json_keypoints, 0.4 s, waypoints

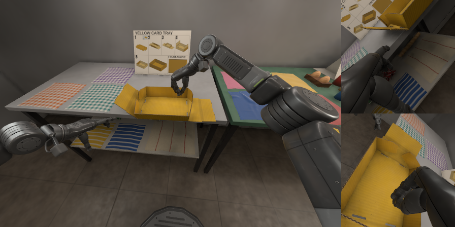R 617 23 945, -1 0 -100, 13 99 0, 0, tips 12 41 124, 21 48 125, 4 50 126, -12 51 122, -28 90 109. L 411 365 832, 16 -7 -98, -91 37 -17, 96, tips 16 13 123, 27 -144 96, 4 -106 125, -13 -106 122, -28 -104 102. Base. Head 6 36. Camera 162 12 1266, 70 8 -71, 10 -99 -2
{"right": {"points": [618.6, 23.3, 1065.3, 616.0, 13.2, 945.3, 618.6, 33.1, 945.3], "thumb": [12.4, 40.9, 123.8], "index": [21.0, 48.0, 124.8], "middle": [3.8, 50.3, 125.5], "ring": [-12.0, 50.9, 121.9], "little": [-27.9, 90.2, 108.9]}, "left": {"points": [392.0, 373.3, 950.5, 358.1, 386.5, 822.2, 464.1, 343.8, 842.3], "thumb": [15.6, 12.9, 122.7], "index": [26.9, -143.6, 96.5], "middle": [3.8, -106.3, 125.0], "ring": [-12.9, -106.5, 122.1], "little": [-28.1, -104.2, 101.9]}, "base": [0.0, 0.0, 0.000], "head": [0.106, 0.627]}

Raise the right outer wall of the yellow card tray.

{"right": {"points": [618.5, 23.2, 1064.3, 615.5, 9.8, 944.4, 618.9, 36.1, 944.3], "thumb": [47.3, 60.9, 113.0], "index": [26.5, 95.2, 125.9], "middle": [2.3, 83.5, 131.3], "ring": [-14.5, 68.4, 125.4], "little": [-28.4, 92.7, 108.4]}, "left": {"points": [391.9, 373.2, 950.2, 358.0, 386.3, 822.0, 464.0, 343.6, 842.1], "thumb": [15.5, 12.9, 123.1], "index": [26.9, -143.6, 96.6], "middle": [3.8, -106.4, 125.0], "ring": [-12.8, -106.2, 122.4], "little": [-27.9, -103.7, 102.6]}}
